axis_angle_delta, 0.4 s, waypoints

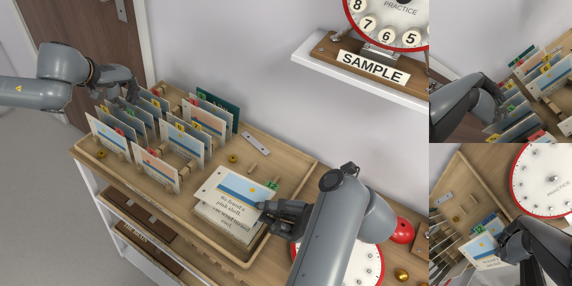R 593 -186 113, -29 93 -22, 15 -18 -97, 0, tips 16 40 123, 24 54 124, 6 52 124, -14 42 56. L 580 243 155, 10 2 -99, -99 -11 -10, 12, tips 17 -33 123, 25 -61 125, 6 -61 125, -13 -40 67. Base. Camera 252 -340 727, 50 43 -75, 67 -74 2

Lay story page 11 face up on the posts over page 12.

right position: -0.1 0.1 -0.8; thumb: 0.5 3.0 -1.5; index: -0.1 -1.5 -0.7; middle: 0.0 -1.5 -0.9; ring: 0.0 0.0 0.1
left position: 0.0 -0.2 -1.7; gripper: 1.3; thumb: 0.0 0.1 0.0; index: 0.0 0.0 0.0; middle: 0.0 0.0 0.0; ring: 0.0 0.0 0.0
base: 0.0 0.0 0.0
